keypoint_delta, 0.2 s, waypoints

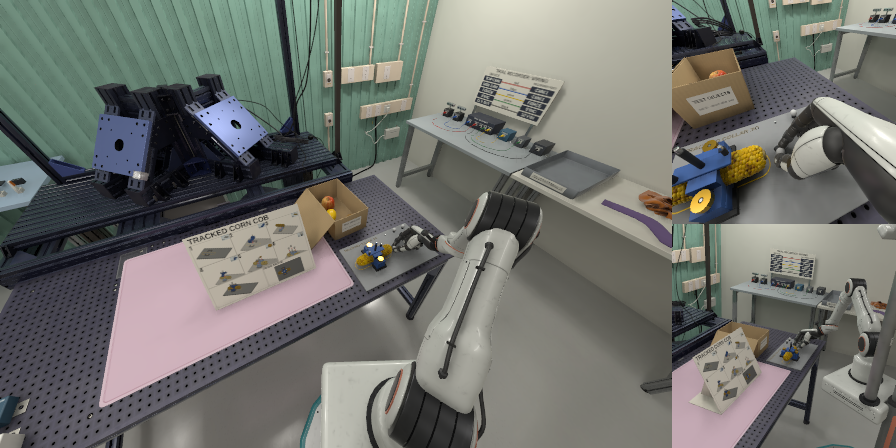R 282 815 666, -63 78 5, 15 6 99, 0, tips 20 56 176, 24 87 177, 9 62 91, -14 58 81, -31 58 74. Base. Camera 848, 0 71 71, 100 0 0

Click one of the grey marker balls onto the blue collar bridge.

R508498505500500482497500492t501512496i501486496m500501499r499502499l500501499 B500500500
